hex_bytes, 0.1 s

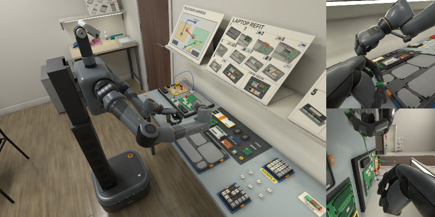R 203 762 942, 49 64 59, -65 -19 74, 0, tips 13 47 105, 24 46 107, 6 44 75, -13 40 67. L 49 819 871, 41 84 -35, -91 35 -24, 0, tips 17 -34 107, 25 -54 109, 6 -45 64, -14 -43 57. Base. Camera 877, -4 62 78, 100 6 0

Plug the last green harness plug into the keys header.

800800800800800800FFF8008008008008008008008008008008008007B186D8437457EA7F7FFF800800800800800800800800800800800800800800800
